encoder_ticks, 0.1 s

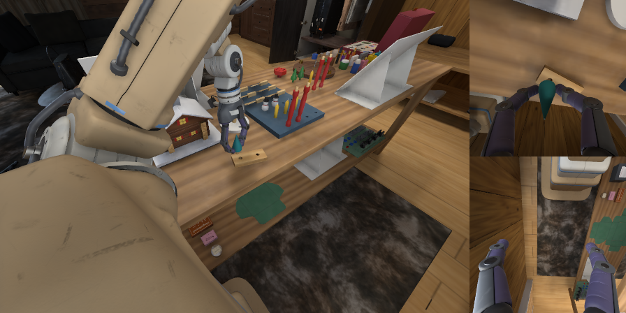R joints 144 19 -107 99 -83 45 76, 367 -178 211, 0 0 -100, 0 100 0, 126, tips 0 -74 146, 0 74 147. L joints 140 -3 124 119 53 27 -4, 333 409 66, 4 -16 -99, 97 25 0, 24, tips 0 20 146, 0 -21 146. Torso joints 346. Base. Head 55 45. Camera 87 67 443, 40 58 -71, 82 -57 0
3682,2260,825,3175,1099,2563,2910,126,0,-74,146,0,74,147,3642,2015,3464,3402,2649,2357,2005,24,0,20,146,0,-21,146,346,0,0,2048,2674,2561

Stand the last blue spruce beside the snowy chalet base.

3682,2260,825,3175,1099,2563,2911,126,0,-74,146,0,74,147,3729,2018,3383,3417,2644,2436,2107,9,0,7,141,0,-2,140,347,0,0,2048,2674,2561
